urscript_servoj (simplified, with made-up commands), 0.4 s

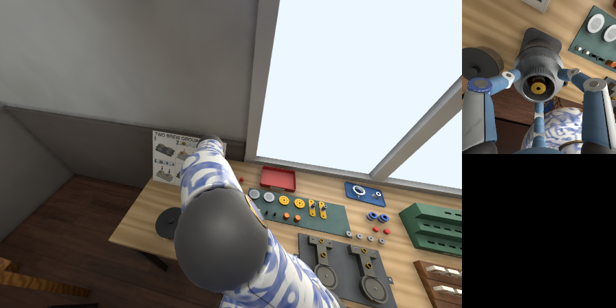R joints -93 32 -60 109 32 58 117, 349 309 259, 0 0 -100, -12 -99 0, 70, tips 0 -43 146, 37 21 147, -37 22 146. Torso joints 579. Base. Camera 19 170 845, 68 16 -71, 23 -97 0
servoj([-1.6277, 0.5547, -1.0395, 1.9032, 0.5611, 1.0100, 2.0333])
rq_move(130)
set_thumb([0.000, -0.043, 0.146])
set_index([0.037, 0.021, 0.147])
set_middle([-0.037, 0.022, 0.146])
set_torso([0.579])
set_base([0.000, 0.000, 0.0000])

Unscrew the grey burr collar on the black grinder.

servoj([-1.6277, 0.5554, -1.0400, 1.9056, 0.5638, 1.0094, 2.0415])
rq_move(140)
set_thumb([0.000, -0.039, 0.146])
set_index([0.033, 0.020, 0.147])
set_middle([-0.034, 0.020, 0.147])
